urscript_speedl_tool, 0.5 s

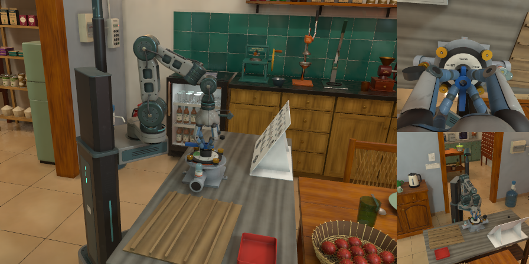R 52 549 1382, 0 100 -1, -82 0 -57, 30, tips 0 -24 156, 24 0 157, 0 25 157, -24 0 157. Base. Camera 705, 1 34 94, 100 -3 0

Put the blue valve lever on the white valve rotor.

speedl(in_tool([0.000, 0.000, 0.012, 0.00, 0.00, 0.00]), a=5)
rq_move(231)
set_thumb([0.000, -0.008, 0.006])
set_index([0.013, 0.000, 0.010])
set_middle([0.000, 0.011, 0.010])
set_ring([-0.013, 0.000, 0.011])
set_base([0.000, 0.000, 0.000])
